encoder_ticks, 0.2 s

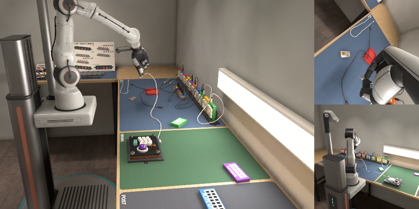R joints -27 -1 122 17 43 -101, 480 270 193, 31 -18 -93, 0 98 -19, 0, tips 25 54 155, 26 76 157, 9 64 88, -14 62 79, -31 60 71. Torso joints 498. Base. Camera 362 -1499 659, 11 93 -35, 99 -12 1
1738,2034,3431,2245,2534,902,0,25,54,155,26,76,157,9,64,88,-14,62,79,-31,60,71,498,0,0,2048

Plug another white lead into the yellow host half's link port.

1720,2035,3430,2238,2520,915,0,27,69,146,29,63,150,9,64,88,-15,62,79,-31,60,72,498,0,0,2048
